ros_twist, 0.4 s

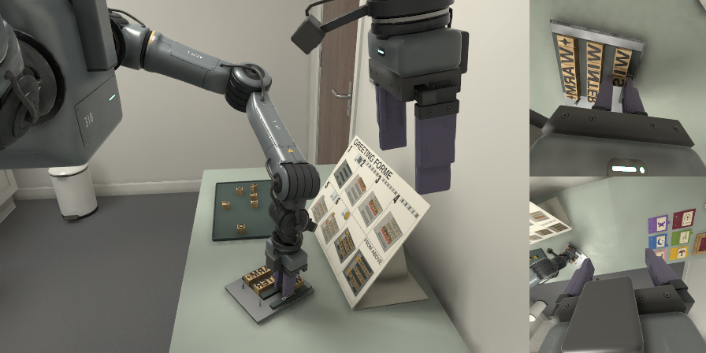R 512 -358 532, 15 -1 -99, -1 -100 1, 94. L 421 4 40, -4 6 -100, 54 -84 -8, 21. Base. Camera 347 -714 697, 4 89 -45, 100 -6 -2

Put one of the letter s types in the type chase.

right_twist: {linear: {x: 0.000, y: 0.000, z: 0.000}, angular: {x: 0.00, y: 0.00, z: 0.00}}
right_gripper: {position: 0.094}
left_twist: {linear: {x: -0.002, y: 0.007, z: -0.011}, angular: {x: -0.12, y: -0.10, z: 0.00}}
left_gripper: {position: 0.012}
cmd_vel: {linear: {x: 0.000, y: 0.000}, angular: {z: 0.000}}
